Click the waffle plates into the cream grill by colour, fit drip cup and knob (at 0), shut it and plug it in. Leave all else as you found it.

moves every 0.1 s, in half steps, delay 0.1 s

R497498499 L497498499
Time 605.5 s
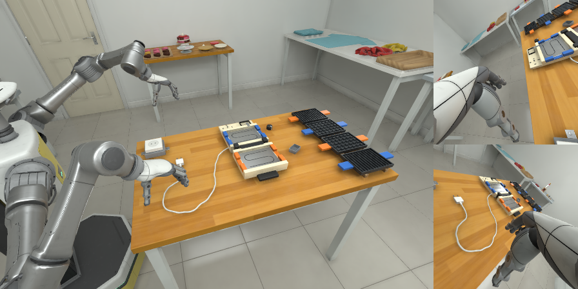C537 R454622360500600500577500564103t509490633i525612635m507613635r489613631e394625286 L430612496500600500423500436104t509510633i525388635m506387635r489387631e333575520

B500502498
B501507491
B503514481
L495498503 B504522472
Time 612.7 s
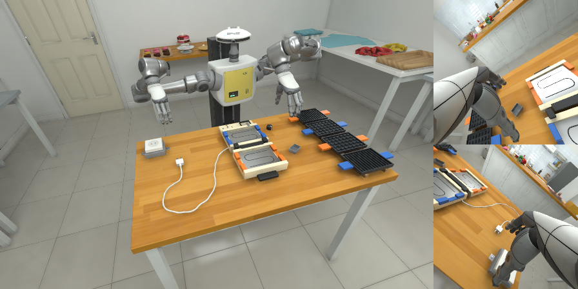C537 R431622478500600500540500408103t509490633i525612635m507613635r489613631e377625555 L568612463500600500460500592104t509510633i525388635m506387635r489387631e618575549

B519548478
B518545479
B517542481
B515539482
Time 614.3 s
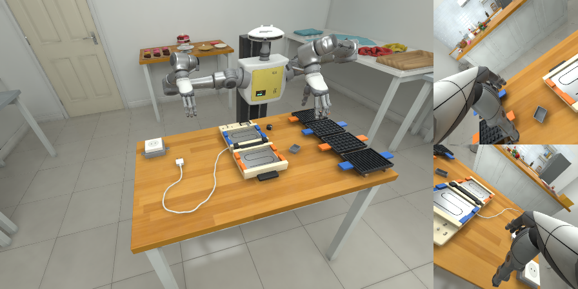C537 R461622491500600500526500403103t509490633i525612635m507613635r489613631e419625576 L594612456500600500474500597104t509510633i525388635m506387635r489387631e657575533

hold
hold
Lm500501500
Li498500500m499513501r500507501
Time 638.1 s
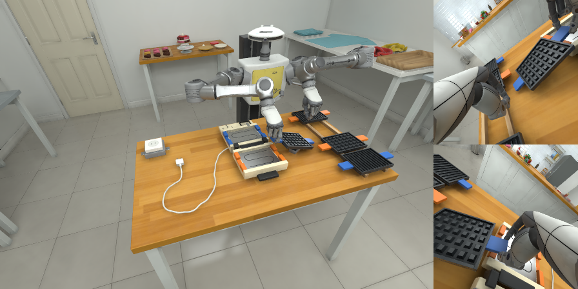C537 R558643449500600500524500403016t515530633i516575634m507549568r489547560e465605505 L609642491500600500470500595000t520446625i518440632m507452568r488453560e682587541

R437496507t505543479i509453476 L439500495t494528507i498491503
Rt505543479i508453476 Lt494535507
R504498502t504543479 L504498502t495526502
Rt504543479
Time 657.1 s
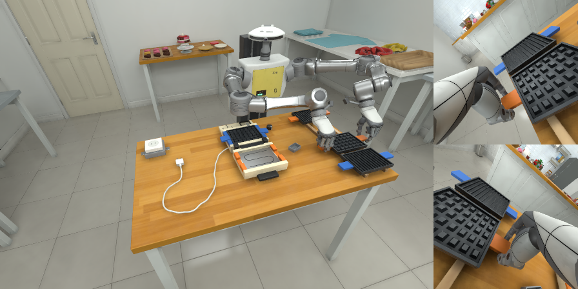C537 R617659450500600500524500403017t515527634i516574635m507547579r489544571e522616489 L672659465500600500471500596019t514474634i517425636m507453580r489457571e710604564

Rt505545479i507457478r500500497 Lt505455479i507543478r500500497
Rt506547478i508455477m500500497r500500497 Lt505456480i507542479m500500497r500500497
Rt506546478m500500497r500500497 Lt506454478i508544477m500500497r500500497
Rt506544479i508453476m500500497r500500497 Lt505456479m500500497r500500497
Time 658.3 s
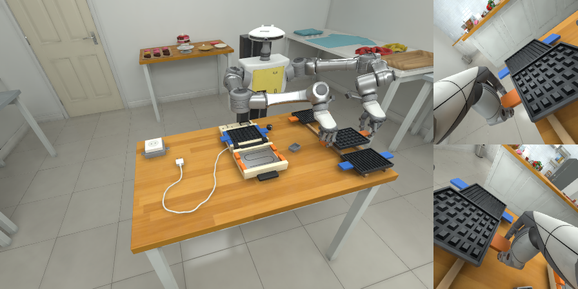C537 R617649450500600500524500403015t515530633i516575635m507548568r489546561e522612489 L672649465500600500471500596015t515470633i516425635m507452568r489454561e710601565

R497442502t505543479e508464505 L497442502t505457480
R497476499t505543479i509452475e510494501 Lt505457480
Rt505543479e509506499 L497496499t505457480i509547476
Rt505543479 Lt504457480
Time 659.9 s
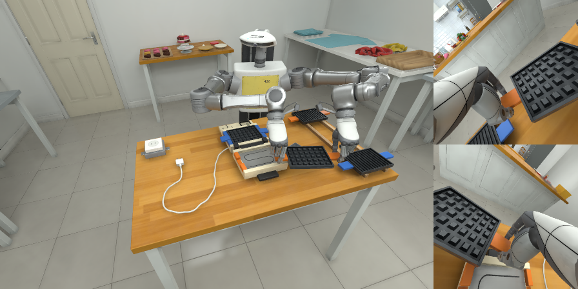C537 R554640414500600500493500400015t515530633i516575635m507548568r489546560e477605481 L611640412500600500501500600016t515470633i516425635m507451568r489453560e677596497

Rt505543479 Lt504457480
Rt504543479 Lt504457480
R496502498500502500500t504543479 L496500498500498500500t504457480
Rt504543479 Lt504457480
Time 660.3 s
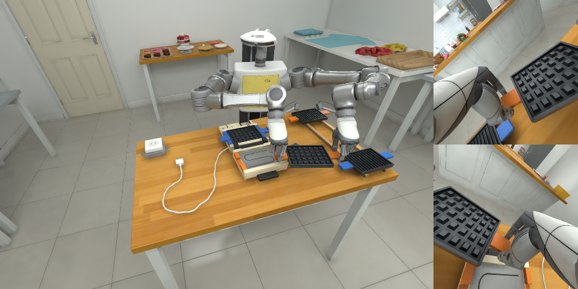C537 R555639415500600500493500400015t515530633i516575635m507548568r489546560e477605481 L612639412500600500501500600016t515470633i516425635m507451568r489453560e677596496

Rt504543479 Lt504457480
Rt504543479 Lt503457480
Rt504543479 Lt503457480
Rt504543479 Lt503457480
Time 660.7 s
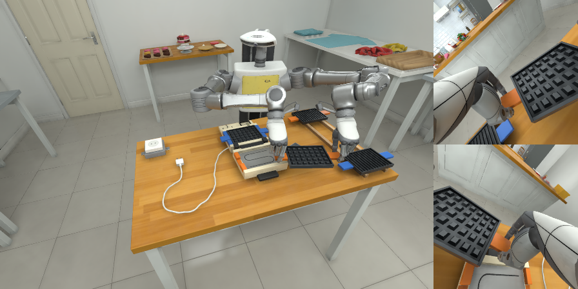C537 R554639414500600500493500400015t515530633i516575635m507548568r489546560e477605481 L612639412500600500501500600016t515470633i516425635m507451568r489453560e677596496

Rt504543479 Lt503457480
R485498506500498500500t504543479 L486498511500496500500t503457480
R465500512500494500500t504543479 L463500524500492500500t503457480
R440502517500490500500t504543479 L436500541500488500500t503457480
R417504521500484500500t504543479 L413502554500484500500t503457480
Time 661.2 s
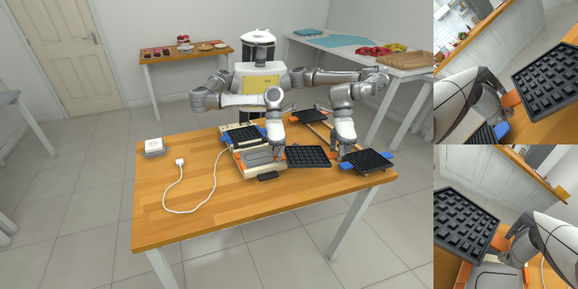C537 R553639415500600500494500400015t515530633i516575635m507548568r489546560e473605482 L610640413500600500499500600016t515470633i516425635m507451568r489453560e676596495

R409504524500482500500t504543479 L401504561499482498500t503457480
R408506525502482499500t504543479e411508542 L398506563501480497500t503457480
R408506525502482499500t504543479 L401506564502480499500t503457480
R408504525500482500500t504543479 L401506564500482500500t503457480
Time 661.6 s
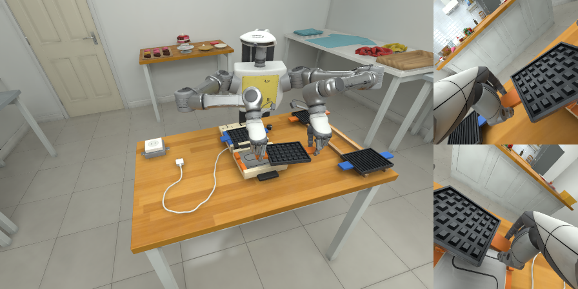C537 R533641420500600500508500400015t515530633i516575635m507548568r489546560e455608489 L590641426500600499486501599016t515470633i516425635m507451568r489453560e666593489

R414508523500482500500t504543479 L406508561500482500500t503457480
R423514523502484499500t504543479 L414512556502482499500t503457480
R445524517502488499500t504543479 L437524540502488499500t503457480
R472538507t504543479 L468538521500494500500t503457480
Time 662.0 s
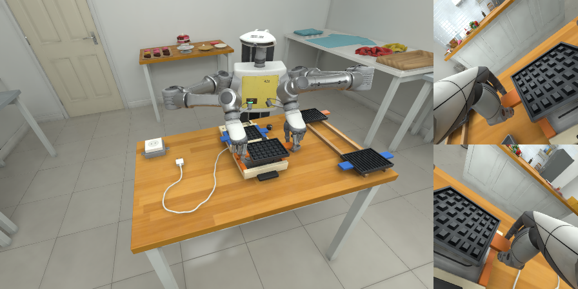C537 R515644424500600500521500402015t515530633i516575635m507548568r489546560e438610501 L571644438500600499473501596016t515470633i516425635m507451568r489453560e649590482

R494534501t504543479 L493534509t503457480
R503516501t504543479 L502516503t503458480
R502500503t503543479 Lt502458480
Rt503543479 Lt502458480
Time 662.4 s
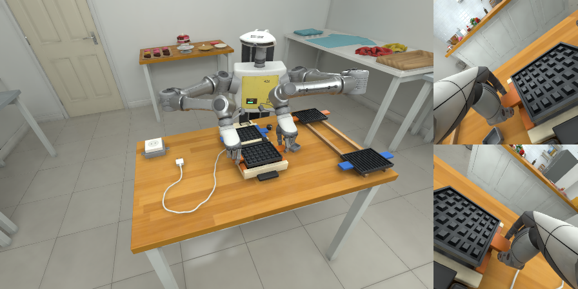C537 R512650425500600500524500403015t515530633i516575635m507548568r489546560e434613503 L567650440500600500471500596016t515470633i516425635m507451568r489453560e645593480

Rt503543479 Lt502458480
R502500503t503543479 L501500502t502458480
R503502505498502501500t503543479 L503506505t502458480
R501508506t503543479 L503510505t502458480
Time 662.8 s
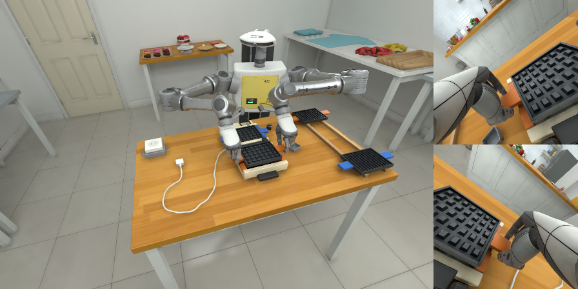C537 R511650425500600500524500403015t515530633i516575635m507548568r489546560e434614503 L566650441500600500471500596016t515470633i516425635m507451568r489453560e645593480

R501512506498500501500t503543479 L502514503498500501500t502458480
R502516503t503543479 L502516503t502458480
R501516502t503542480 L502518503t502458480
R501516502t503542480 L501516502t502458480
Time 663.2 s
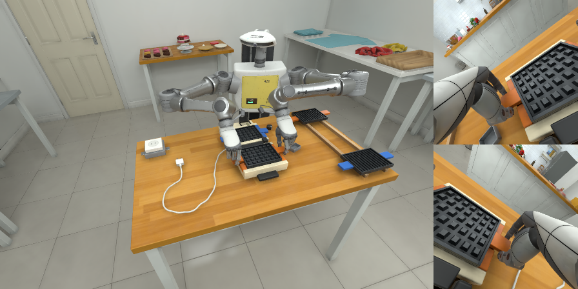C537 R512653426500600499524499403015t515531633i516576635m507548568r489546560e434615504 L567653441500600499471501596016t515470633i516425635m507451568r489453560e645594479

R501514502t503542480e499506498 L501514502t502458480
R501514502t503542480 L502514503t502458480
R501520502t503542480 L501520502t502458480
R501522502t503542480 L501522502t502459481
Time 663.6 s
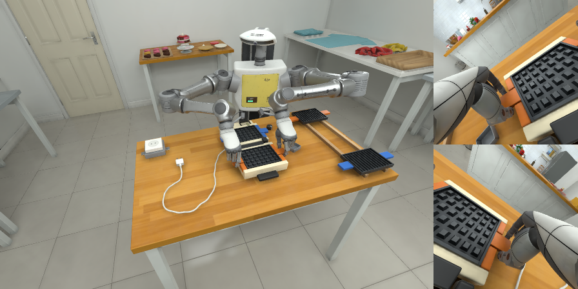C537 R512655426500600498524499403015t515531633i516576635m507548568r489546560e433616504 L567655441500600498471501596015t515470633i516425635m507451568r489453560e645595479

Rt502540481i509450475 Lt501460482i508550475
Rt502540481 Lt505459480i508548477
Rt502540482 Lt505459480
Rt502540482 Lt505459480
R501512502t502540482 L500512500t505459480
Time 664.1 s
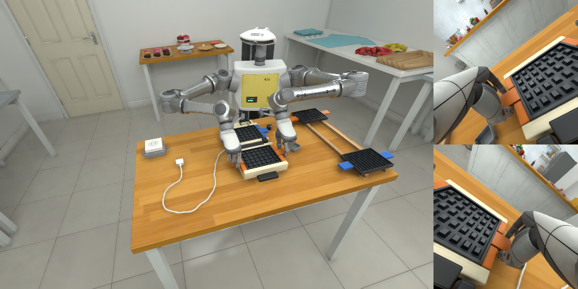C537 R512656426500600498524498403014t516532633i516577634m507548568r489546560e434617504 L567656441500600498471502596015t516468632i517423635m507451568r489453560e645595479

R501506502t502540481 L500506500t505459480
R501500502t502540481 L500500500t505459480
R501494502t502540481 L501494502t505459480
R501492502t502540481 L501492502t505459480
Rt502540481 Lt505458480
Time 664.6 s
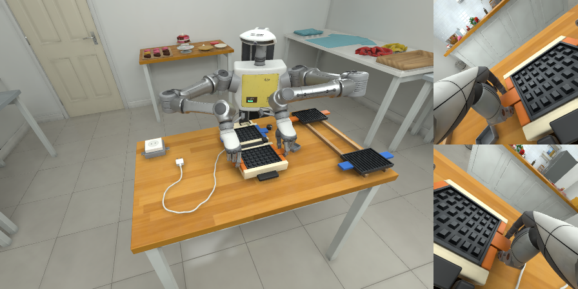C537 R512655426500600499524499403014t516532633i516577634m507548568r489546560e434616504 L567655441500600499471501596015t516468632i517423634m507451568r489453560e645595479

Rt502541481 Lt505458480
Rt501541481 Lt505458479
Rt501540481 Lt505458479
Rt501541481 Lt505458479
Rt501541481 Lt505458479
Rt501541481 Lt505458479
R503496501t501541481 Lt505458479
Rt501541481 Lt505458479
Rt501541481 Lt505458479
Rt501541481 Lt505458479
Rt500530488i505463486 Lt503469487i504535487
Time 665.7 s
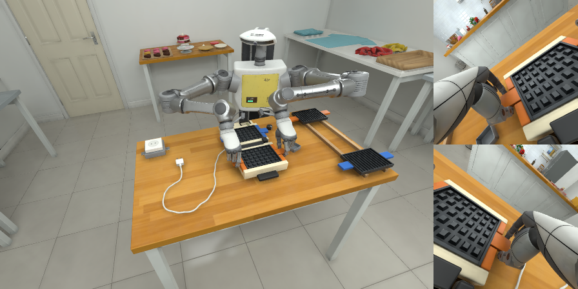C537 R512655426500600499523499403015t515531633i517576634m507548568r489546560e434616504 L567655441500600499471501596015t516468633i517423635m507451568r489453560e645594479

Rt500509498i502488498 Lt501491498i501511498
Rt500499500i499500500 Lt500501500i496500500
Ri498502500 Li489498500
Li496499499
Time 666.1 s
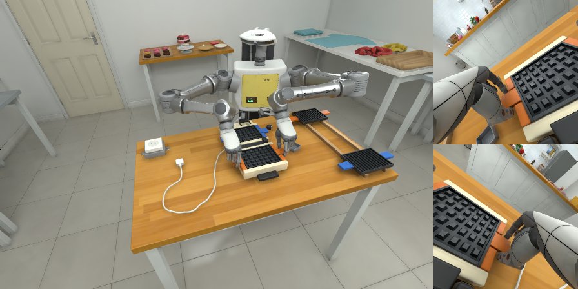C537 R512655426500600499523499403018t515529634i517577635m507548568r489546560e434616504 L567655441500600499470501595018t515471633i519423635m507451568r489453560e645594479

Rt500501500i500501500 Lt500500499i499499499
R501492502t500498500i500503500 L501494502t500502500i500497500
R501474502t499493500i499507500m500499504r500499504 L501476502t499507500i499494500m500501504r500502503
R501454502t498490500m500499506r500499506 L501454502500502500500t498509501i499494501m500502508r500501505
